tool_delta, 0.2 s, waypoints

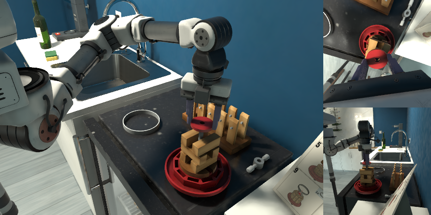R 104 366 506, 0 100 -1, 93 0 -38, 55. Base. Camera 568, 0 54 84, 100 0 0

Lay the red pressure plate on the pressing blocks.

R500500505500500499493 B500499500
